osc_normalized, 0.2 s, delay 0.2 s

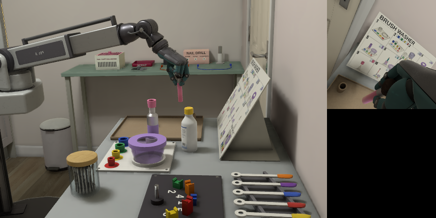R 733 -377 179, 1 1 -100, 88 -48 0, 8, tips 16 37 121, 24 61 122, 6 59 122, -8 28 65, -17 31 57. Base. Camera 495 -1719 466, 13 95 -28, 99 -14 -4

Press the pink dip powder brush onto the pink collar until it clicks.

[-0.141, -0.227, 0.107, 0.000, 0.000, 0.000, 1.00, 0.000, 0.000, 0.000, 0.000, 0.000, 0.000, 0.000, 0.000, 0.000, 0.000, 0.000, 0.000, 0.000, 0.000, 0.000, 0.000, 0.000, 0.000]
